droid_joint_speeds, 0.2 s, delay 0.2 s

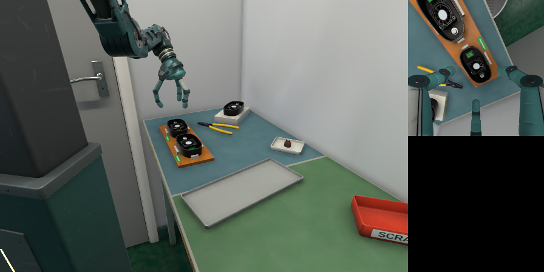R joints -6 27 68 -36 -115 -66, 494 -16 935, 0 0 -100, 47 88 0, 89, tips 0 -53 152, 46 27 152, -46 27 152. Torso joints 834. Base. Camera -333 -347 1210, 87 23 -43, 24 -97 -4

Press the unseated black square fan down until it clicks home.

done
